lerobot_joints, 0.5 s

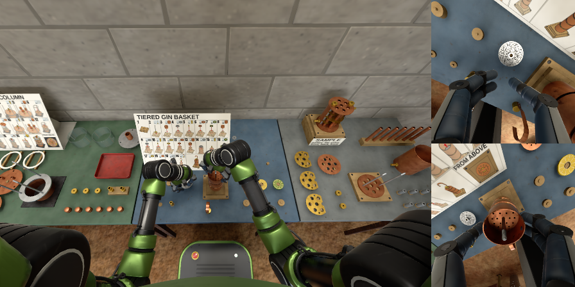R joints -27 -3 116 23 -81 145, 420 1 161, -1 -2 -100, -41 -91 2, 59, tips 0 -38 145, 12 38 147, -12 38 146. L joints -5 -14 114 33 -79 120, 398 136 83, 0 2 -100, 43 -90 -2, 19, tips 0 18 146, 12 -18 147, -12 -18 147. Torso joints 741. Base. Head 0 58. Camera 101 0 912, 53 0 -85, 0 -100 0
{"right_j1.pos": -27.3, "right_j2.pos": -2.7, "right_j3.pos": 115.7, "right_j4.pos": 23.2, "right_j5.pos": -81.4, "right_j6.pos": 144.9, "right_grip.pos": 47, "right_thumb_x.pos": 0.0, "right_thumb_y.pos": -38.0, "right_thumb_z.pos": 145.0, "right_index_x.pos": 11.5, "right_index_y.pos": 38.2, "right_index_z.pos": 146.8, "right_middle_x.pos": -11.5, "right_middle_y.pos": 37.8, "right_middle_z.pos": 146.4, "left_j1.pos": -5.1, "left_j2.pos": -14.2, "left_j3.pos": 113.6, "left_j4.pos": 33.1, "left_j5.pos": -78.7, "left_j6.pos": 120.2, "left_grip.pos": 15, "left_thumb_x.pos": 0.0, "left_thumb_y.pos": 18.2, "left_thumb_z.pos": 145.6, "left_index_x.pos": 11.5, "left_index_y.pos": -17.5, "left_index_z.pos": 146.8, "left_middle_x.pos": -11.5, "left_middle_y.pos": -17.6, "left_middle_z.pos": 146.6, "t1.pos": 741.0, "forward.pos": 0.0, "left.pos": 0.0, "turn_left.pos": 0.0, "pan.pos": 0.0, "tilt.pos": 58.0}

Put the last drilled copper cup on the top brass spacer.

{"right_j1.pos": -27.3, "right_j2.pos": -2.0, "right_j3.pos": 117.3, "right_j4.pos": 23.1, "right_j5.pos": -83.4, "right_j6.pos": 145.8, "right_grip.pos": 52, "right_thumb_x.pos": 0.0, "right_thumb_y.pos": -42.4, "right_thumb_z.pos": 145.4, "right_index_x.pos": 11.5, "right_index_y.pos": 42.0, "right_index_z.pos": 147.1, "right_middle_x.pos": -11.5, "right_middle_y.pos": 41.7, "right_middle_z.pos": 146.7, "left_j1.pos": -4.5, "left_j2.pos": -9.0, "left_j3.pos": 104.6, "left_j4.pos": 33.8, "left_j5.pos": -75.9, "left_j6.pos": 117.5, "left_grip.pos": 15, "left_thumb_x.pos": 0.0, "left_thumb_y.pos": 18.7, "left_thumb_z.pos": 145.9, "left_index_x.pos": 11.5, "left_index_y.pos": -17.9, "left_index_z.pos": 147.1, "left_middle_x.pos": -11.5, "left_middle_y.pos": -17.6, "left_middle_z.pos": 146.9, "t1.pos": 741.1, "forward.pos": 0.1, "left.pos": -0.1, "turn_left.pos": 0.0, "pan.pos": -0.1, "tilt.pos": 58.0}
